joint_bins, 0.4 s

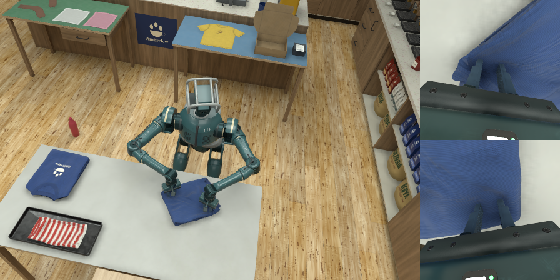R joints 89 27 -93 95 -91 87 32, 468 -85 822, 0 0 -100, 58 -81 0, 30. L joints 96 33 -103 86 -84 80 34, 521 159 822, 1 -1 -100, -31 -95 0, 29. Torso joints 278. Base. Camera 1532 227 2618, -66 -7 -75, -18 98 7

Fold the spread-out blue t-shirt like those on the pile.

128 127 129 117 129 128 102 71 129 128 127 132 127 128 147 68 128 128 128 128
